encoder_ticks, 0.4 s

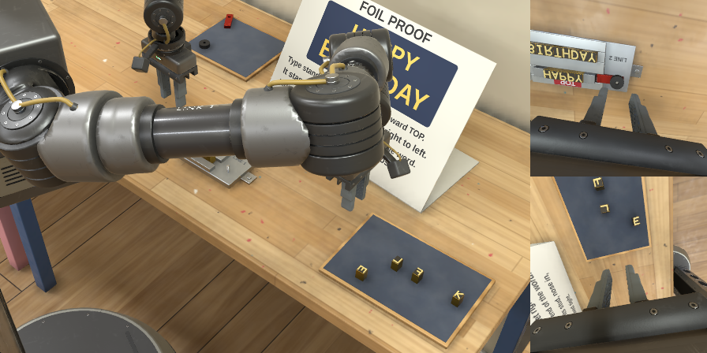R joints 109 40 -119 103 -71 10 37, 522 -321 124, 1 0 -100, -91 -41 0, 23. L joints 103 13 -116 130 -64 -5 -138, 373 118 73, 0 0 -100, -33 95 0, 35. Torso joints 769. Base. Camera -10 -1035 1055, 32 63 -71, 89 -45 1
3284,2506,698,3221,1241,2160,2468,23,3216,2192,724,3522,1319,1992,476,35,769,0,0,2048

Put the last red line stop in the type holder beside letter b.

3285,2507,698,3222,1241,2160,2468,23,3234,2306,706,3459,1315,2035,771,26,768,0,0,2048
